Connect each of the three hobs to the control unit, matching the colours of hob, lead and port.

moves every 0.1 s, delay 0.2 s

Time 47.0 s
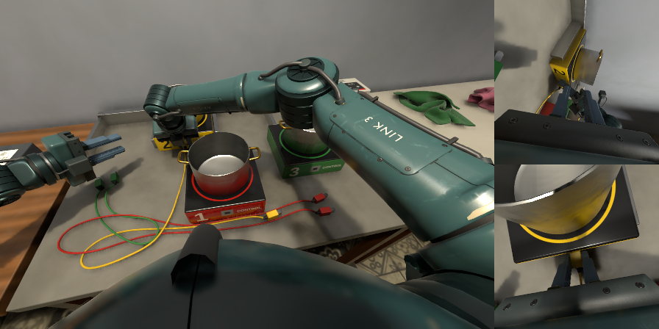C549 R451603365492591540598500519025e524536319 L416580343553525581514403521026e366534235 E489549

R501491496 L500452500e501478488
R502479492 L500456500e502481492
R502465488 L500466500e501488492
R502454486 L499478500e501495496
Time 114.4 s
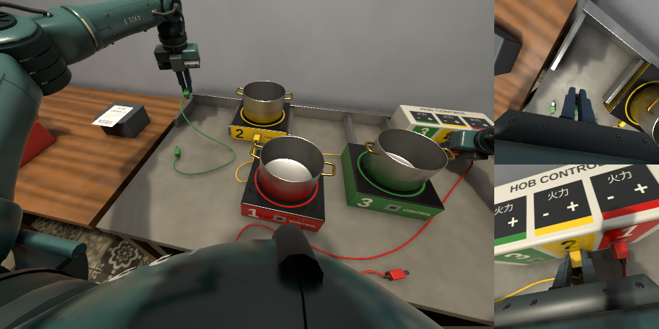C548 R657603359514578561598500478018e629547255 L452572396499599512599500513007e423524321 E511549

R500499501
R500499500
R499499500
R499499500501500500500
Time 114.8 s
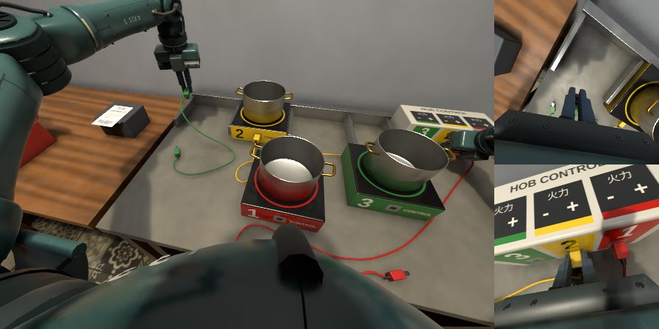C549 R657603358514577562598500478018e629547253 L452573395499599511599500513007e422524321 E511549

hold
hold
R500499500500500500516 L495502490
R500500501 L490504478499500499500
L484507465497500497500
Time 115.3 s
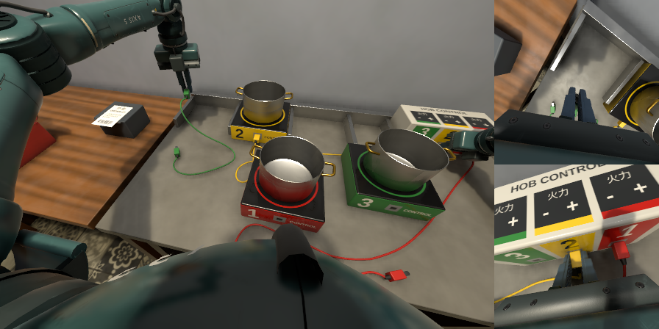C549 R657603358514577563598500478018e630547253 L452573395499599511599500513007e422524321 E511549

R500499499 L482508456496500496500
R499491493 L479509450495500496500
R498481487500499500500 L478509447494500496500
R496469481500498502500 L478510447493500495500e460506468
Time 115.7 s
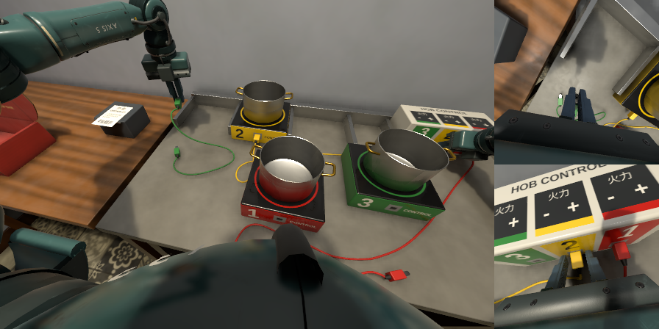C549 R657603359514577563598500478034e629547253 L446576382502600509599497513007e406524314 E511549

R494460478499496505500 L479510447493501495500
R493450481498492509500 L479510447493501495500
R490446485497489512500 L479510448493500495500
R480446487496487515500 L479510448493500495500
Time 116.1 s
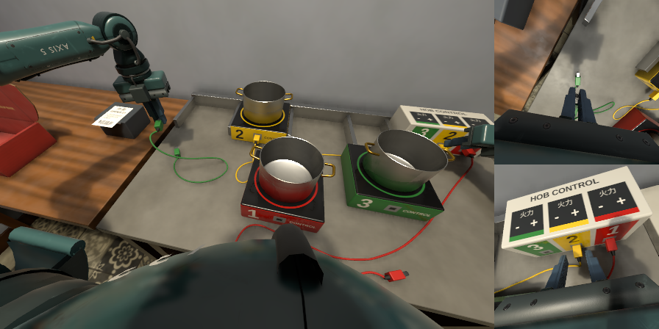C549 R655591351510577563598503481034e633543244 L437581360508600501599492513007e388528300 E511549

R468454486496485517500 L479510448493500495500
R454466482496484518500 L479510447493500495500
R444478478496484518500 L478509448493500495500
R440485475496484519500 L478509449494501495500
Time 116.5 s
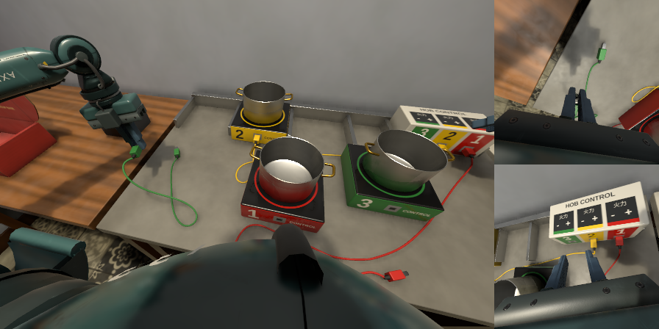C549 R647570345483579558597522498034e633538243 L429585338516598492598486514007e376534283 E511549

R438488474496483520500 L479509449494501495500
R439490474496484519500 L481508454495500497500e493514451
R439490474496484518500 L483507460496500498500
R441490474497485517500 L488506471497500498500
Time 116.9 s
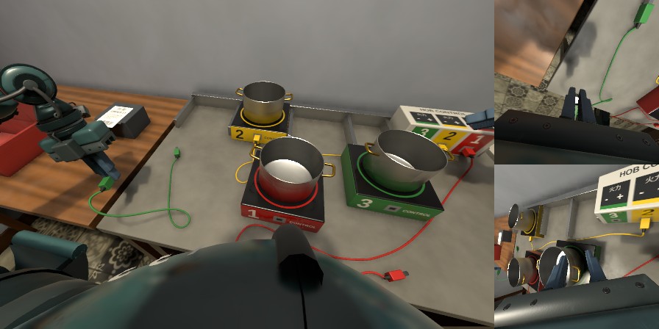C549 R623562335449573546586548519034e634538238 L420589316523596483597480515007e369539261 E511549

R443490475497487516500 L492504481
R449492477497489514500 L496502490
R459493482498492510500
R470495487499495507500
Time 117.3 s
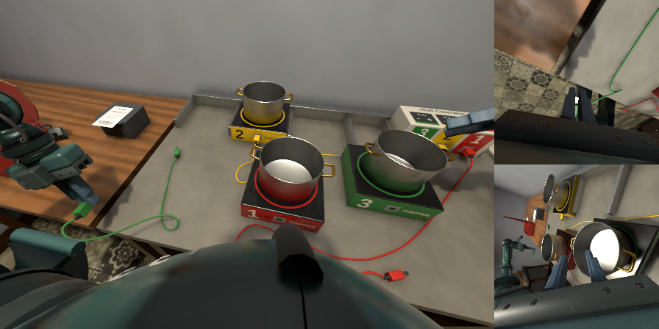C549 R597557324425559529566567533034e635540234 L414592303526594480596477516007e368543246 E511549

R480498492499497504500
R490499496
hold
R500500500500500501500
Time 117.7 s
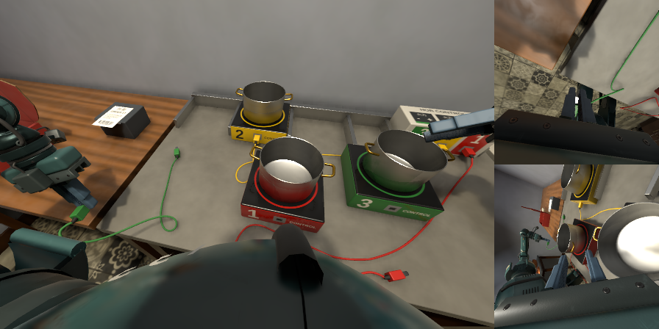C549 R584555318417551521555575537034e635540233 L414592302526594479596478516007e368543245 E511549

hold
hold
hold
B500497497
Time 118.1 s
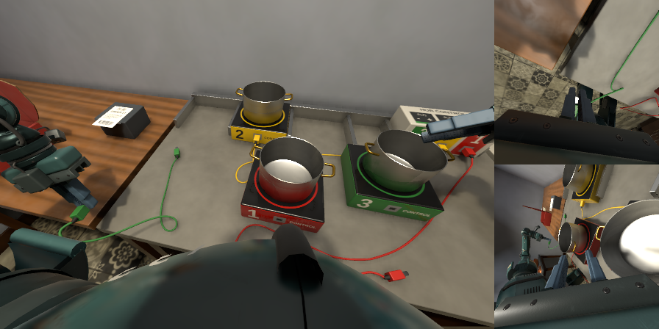C549 R583555317416550521554575537034e635541232 L414592302526594480596478516007e368543245 E511549

B499492492
B498485486
B497479481
B496475476
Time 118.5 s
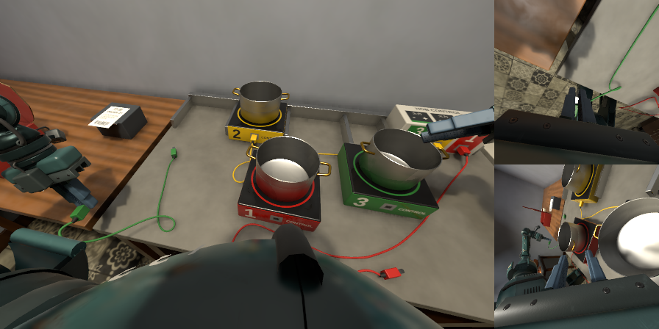C549 R583554317416550521554575537034e634541233 L414592302526594479596477516007e368543245 E511549

B496471472
B495468469
B495465467
B494464465
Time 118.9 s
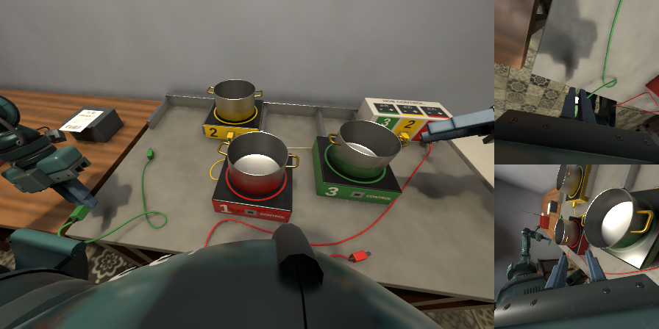C549 R583554317416550521554575537034e633541234 L414592302526594479596477516007e366543245 E511549

B494464465
B494465466
B495467468
B495469470
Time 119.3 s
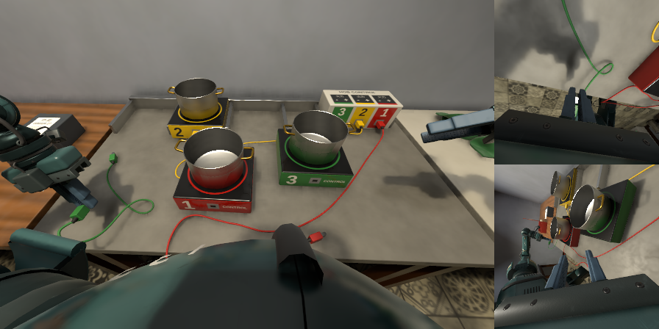C549 R583555317416550521554575537034e633541235 L414592302525595479596478516007e366543245 E511549

B496473474
B497477478
B498482483
B498488488
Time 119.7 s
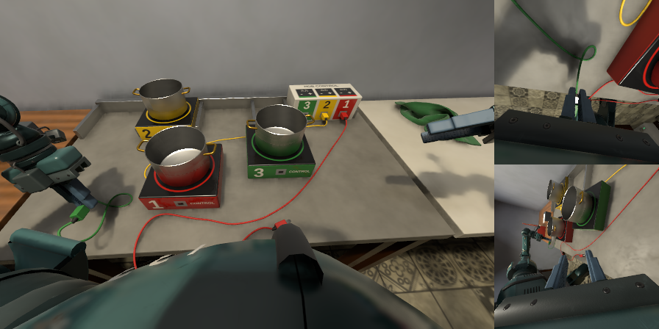C549 R583555317416550521554575537034e633541234 L414592302525595479596478516007e367543245 E511549

B499494494
hold
hold
hold
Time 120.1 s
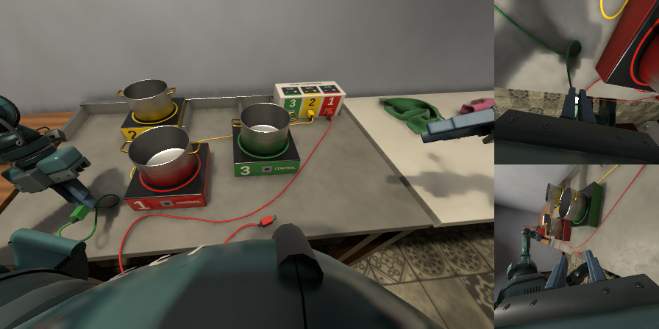C549 R583555317416550521554575537034e635541233 L414592302525595480596478516007e368543246 E511549

hold
R499501500 L501500499500499501500
R491505498 L508500494498494508500
R480510496 L515499489496489516500
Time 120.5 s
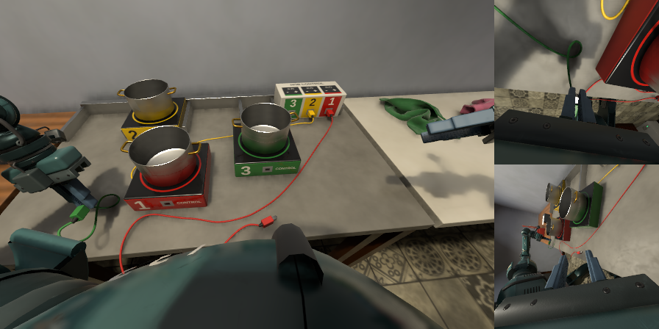C549 R583555317416550521554575537034e635541232 L414592302525595480596478517007e368543245 E511549

R468518494 L520498486495486522500
R458524492 L521499486495484524500
R451527491 L522499488497483524500
R447528490 L523499489498483524500
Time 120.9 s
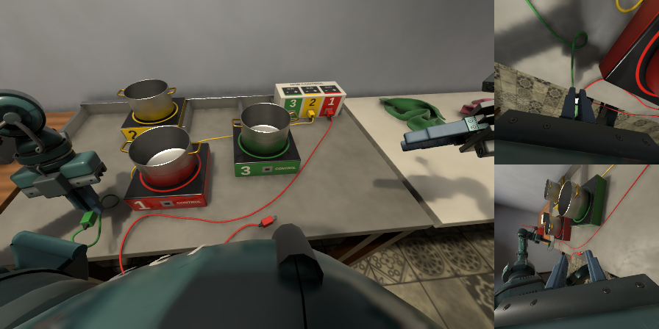C549 R573560316416550521554575537034e635541232 L421592297505597477594503533007e368541252 E511549

R447528491 L526499490499484523500
R449528492 L530499492500486520500
R454525494 L538500493501489516500e537489570
R461521497e495508522 L545502495501492511500e546489568
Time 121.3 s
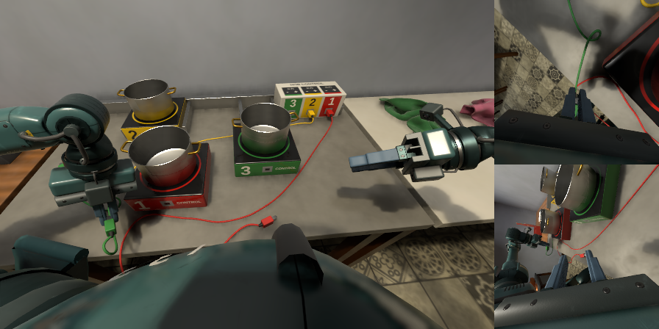C549 R551572312416550521554575537034e634545235 L431591293478594472578534553007e373537275 E511549

R472516500 L551501498501495505500e551491560
R482511502 L554500501502498499500e550494548
R491506501 L556498505504500493500e545494536
L556496509507500488500
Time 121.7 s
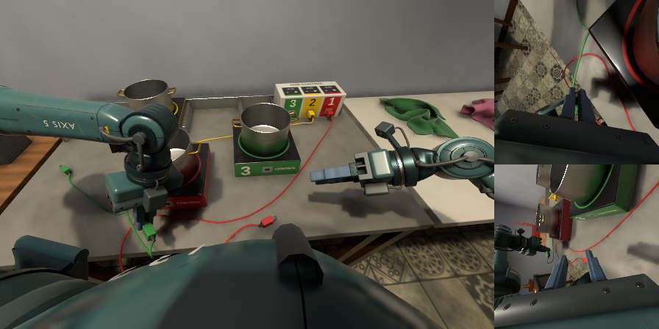C549 R536581311416550521554575537034e632549243 L450592291468590471567543560007e391533303 E511549

L555495514511501483500
L554497519514502479500
L553499523516502476500
L551501526518502474500
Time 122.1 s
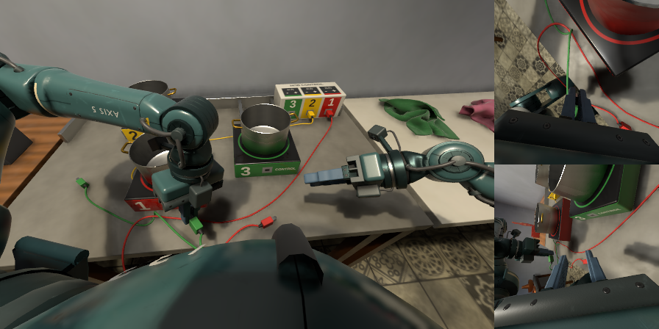C549 R534582311416550521554575537034e632550245 L473591295484597484574523563007e408531316 E511549

L550502528519503474500
L549502529519503474500e504510501
L549499528519503476500e508509503
L549494527519503477500
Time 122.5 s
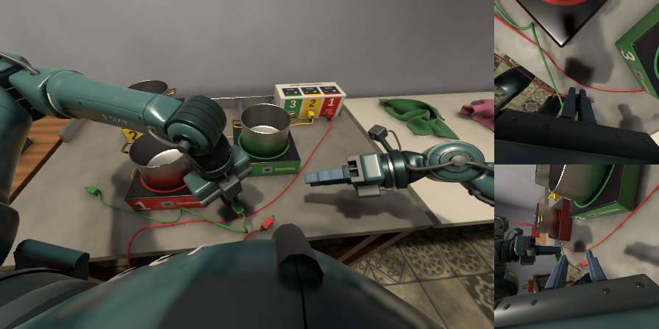C549 R534582311416550521554575537034e632549245 L495592306518598509577480560007e412533318 E511549

L547490523517502480500
L541490520514501484500
L533492516510501488500
L525494512507501491500
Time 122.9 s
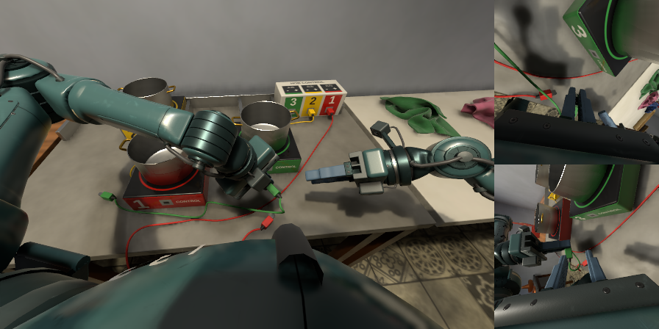C549 R534580311416550521554575537034e632549245 L515587316546583530568445548007e417536320 E511549

L513496507504500495500
hold
hold
hold
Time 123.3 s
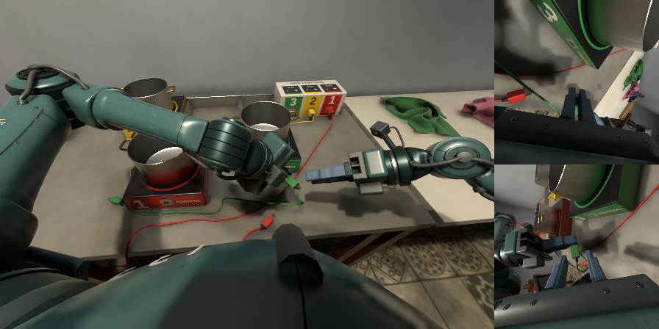C549 R534580311416550521554575537034e632549245 L523585320555575537562434542007e422540322 E511549

hold
R494502500
R488505499
R483508500500500499500
R482509501
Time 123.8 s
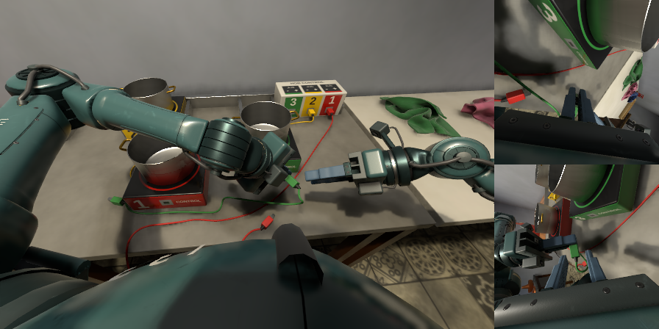C549 R533580311416550521554575537034e632549246 L523585320555575537562434542007e422540322 E511549

R484508502
R489506502500500500466
R495503502 L501500500
hold
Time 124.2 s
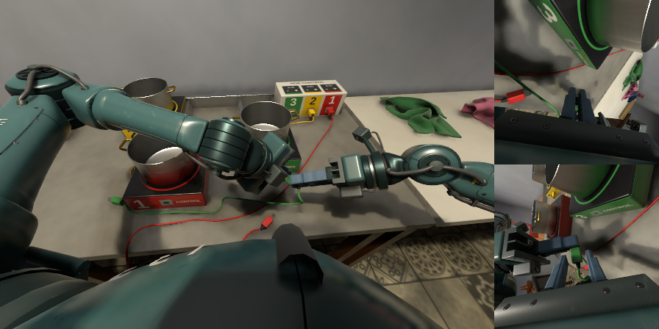C549 R526584311416551521555575537034e629551252 L523585320555575537562434542007e422540322 E511549

hold
R499500499
hold
L500500500500500500519
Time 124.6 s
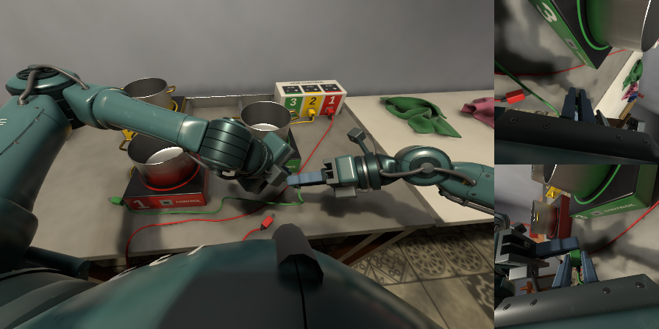C549 R525585312416551521555575537018e629551253 L523585320555575537562434542007e422540322 E511549

hold
hold
hold
L499499500
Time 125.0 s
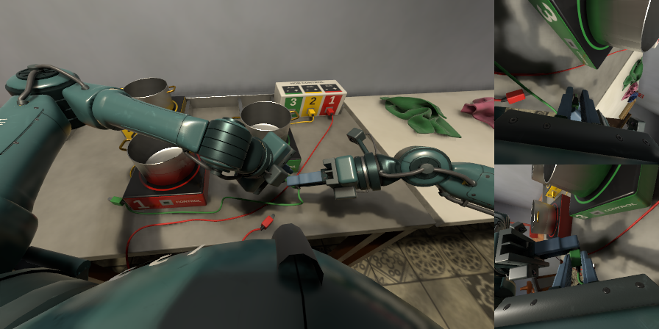C549 R525585312416551521555575537018e629551253 L523585320555575537562434542020e422540322 E511549

L494492497
R501499500 L488482495501500500500
R505498498500501499500 L485473500503504502500
R509497496501502498500 L485467508505509505500
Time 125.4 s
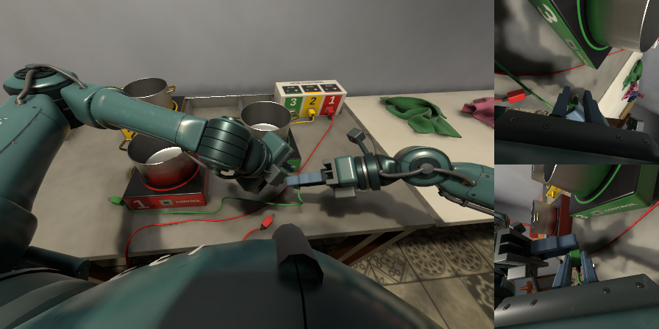C549 R525585312416551521555575537018e629551253 L522584319555575537562434542026e421539322 E511549

R506498499502504494500 L489464521510518509500e481468489
R500499503503506490500 L493463532515527511500e483469488
R495501507505507488500 L495467540517532512500e487474489
R494503508506508487500 L496473543519535513500e493483493
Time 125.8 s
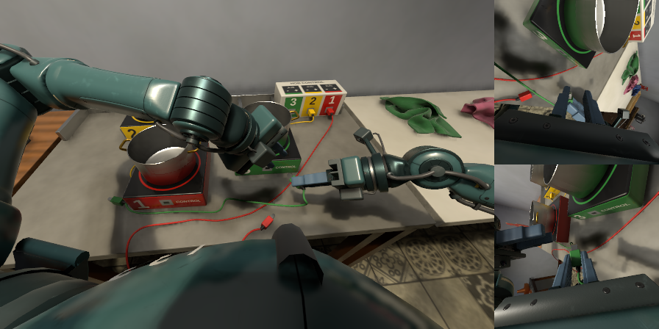C549 R527584311419554524559572536018e630549251 L516571323554576535572436527026e413529319 E511549

R493505508506510485500 L497480543520536513500
R493506509507511482500 L498486543520536512500
R492507512508513479500 L497491543520537512500
R491509514508514477500 L497495543521538511500
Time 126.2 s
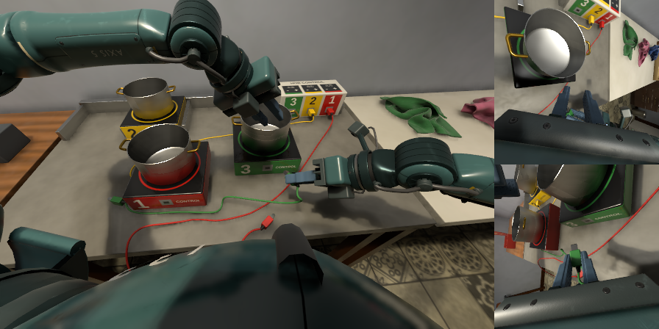C549 R525585314435566538576556533018e627545259 L515558340556578529583451473026e410522315 E511549

R490512515508515476500e453496556 L497497543521538510500
R490517515508515476500 L497500543522538509500
R491521513507513479500 L497500544522539509500
R493525511505509484500 L497502544522539508500
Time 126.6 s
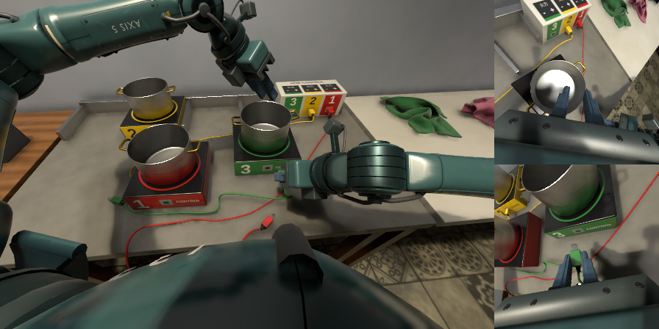C549 R521589319467577555594525521018e613544279 L513555358556580522560478423026e415524318 E511549

R496524508503505491500 L498504544522539507500
R498521505501502496500 L497509545522539506500
R500513503 L497520542522539506500
R500505501 L498531536521539505500
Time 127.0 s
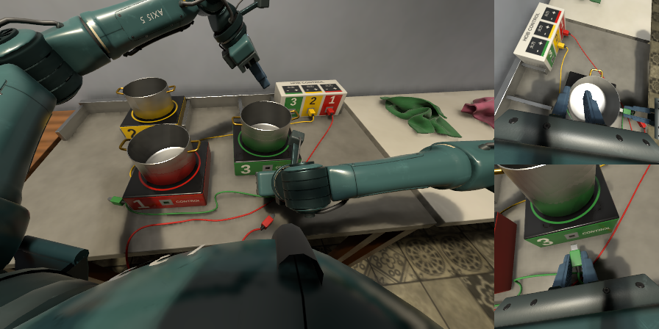C549 R518598324494576564600501508018e596548292 L512556377557581515509511401026e425529322 E511549

R500501500 L499543523521538504500
L500552509520535503500
L502551502516527502500
L504544501511519501500
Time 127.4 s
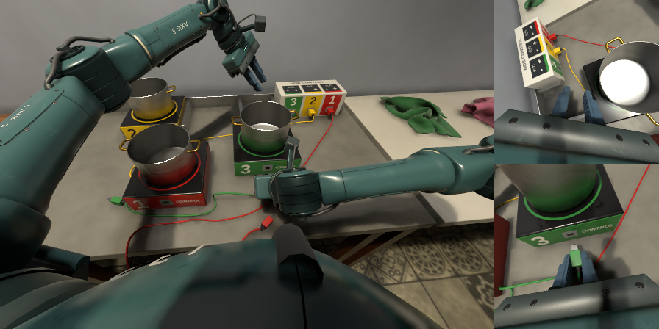C549 R518602325495576564600500508018e594550292 L511568391556582507454538420026e440535326 E511549

L507539499506510500500
L510538496
L509529492
L506515489
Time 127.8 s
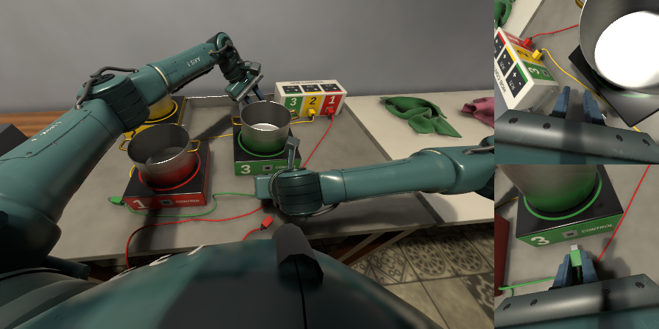C549 R518602325495577564600500508018e595550292 L513588392556582504433549444026e443545325 E511549

L502505490
L503505490
hold
hold
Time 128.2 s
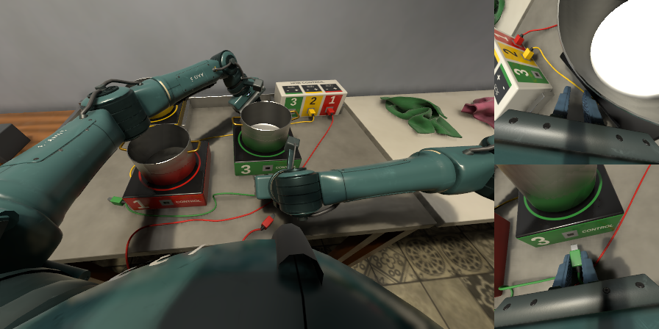C549 R518602325495577564600500508018e595550292 L515595390557582506433550445024e441549325 E511549

hold
R498500504500501500500
R496500508
R497500510500501500500
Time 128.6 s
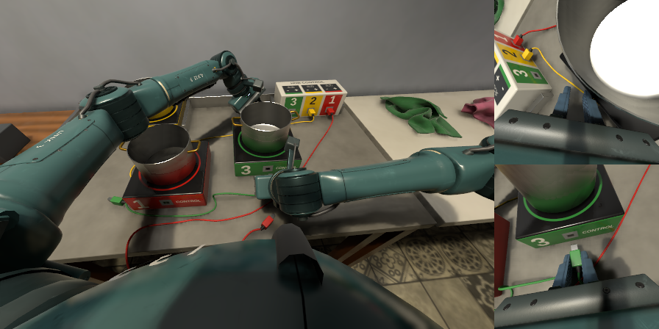C549 R518602325495577564600500508018e595550292 L515595390557582506433550445024e441549325 E511549

R498499509
R500499507e499496501
R500499505e499496501
R500500505e499497501
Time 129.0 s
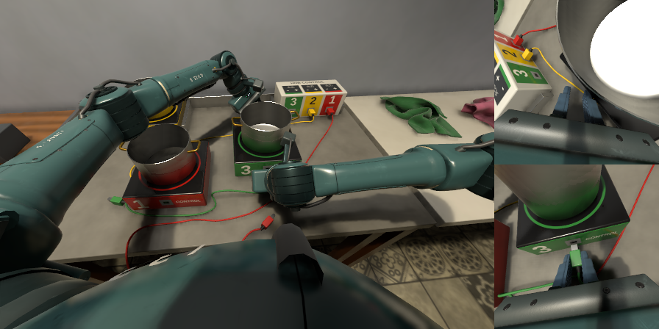C549 R517602329496577564600500507018e593550293 L515595390557582506433550445024e441549325 E511549

R500500505
R500499504
hold
hold
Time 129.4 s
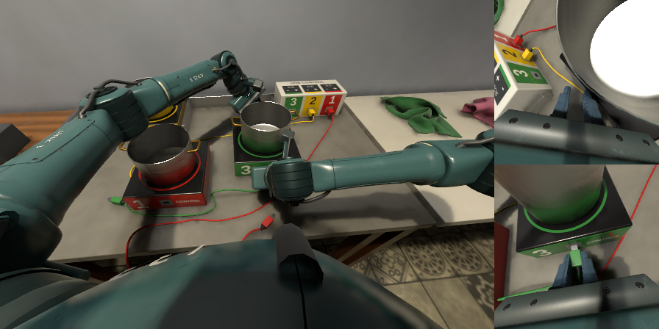C549 R516602331496577564600500507018e593548294 L515595390557582506433550445024e441549325 E511549

R500499505
R500500508
R500500510
R500500510
R500500512
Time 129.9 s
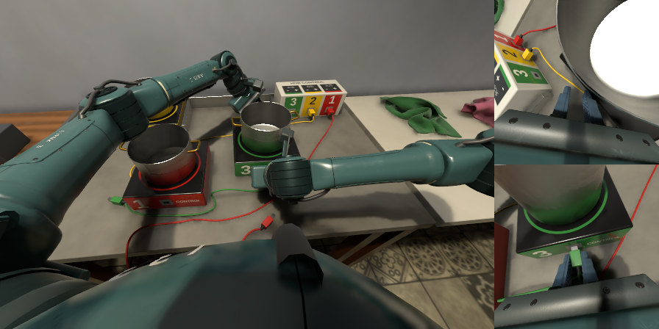C549 R516602332496577563600500507018e593548294 L515595390556582506433550445024e441549325 E511549

R500500514
R500500516
R500500518
hold
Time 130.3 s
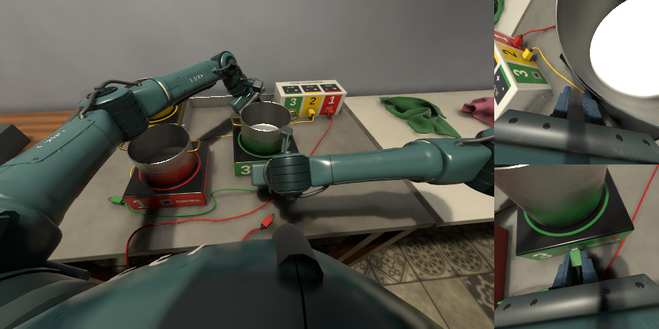C548 R516602333496578562600500507018e592548294 L514595390556582507433550445024e441549325 E511549

hold
R501500508503501501500
R501500503
R501499500
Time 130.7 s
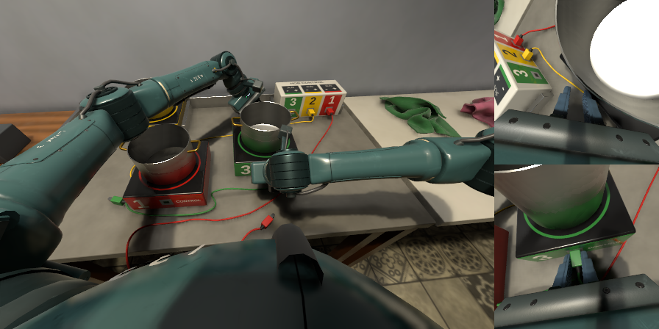C548 R516602334496578562600499508018e592548294 L514595390556582507433550445024e441549325 E511549

R501499499
hold
hold
R501499500500501500516 L502495499
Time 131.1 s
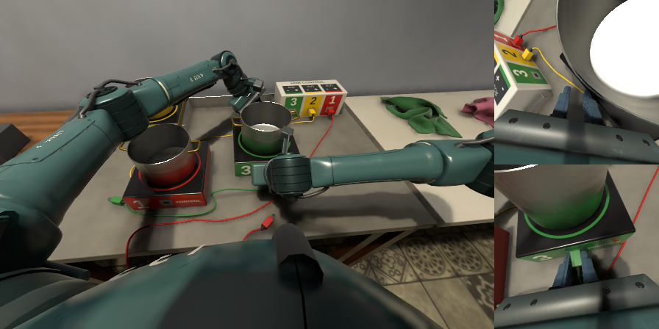C549 R516602333495577564600500507018e593549293 L515595390557582506433550445024e441549325 E511549

R501500500 L500486504498501501521
R500500500501500500500 L496473506497497501500
R500498499 L491467505494491501500
R500491493 L491466503488482503500
